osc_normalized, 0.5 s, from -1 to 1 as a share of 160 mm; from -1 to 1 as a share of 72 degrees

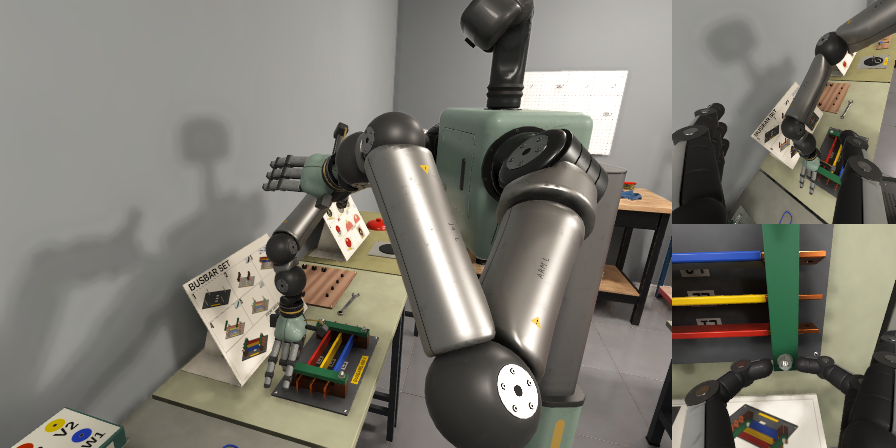R 483 -59 900, -1 3 -100, 30 95 3, 22, tips 0 -21 129, 23 102 130, 0 19 131, -23 102 129. L 433 48 1381, 37 -85 -37, -88 -21 -42, 126, tips 0 76 145, 23 -74 147, 0 -74 147, -23 -74 147. Base. Camera 395 782 1548, -2 -95 -31, -100 2 1

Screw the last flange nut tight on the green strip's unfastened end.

[0.012, 0.007, -0.005, -0.016, 0.002, -0.080, 1.00, 0.000, 0.021, 0.000, 0.000, 0.000, 0.000, 0.000, -0.043, 0.000, 0.000, 0.000, 0.000, 0.000, 0.000, 0.000, 0.000, 0.000, 0.000, -1.00, 0.000, 0.000, 0.000, 0.000, 0.000, 0.000, 0.000, 0.000, 0.000, 0.000, 0.000, 0.000, 0.000, 0.000, 0.000]
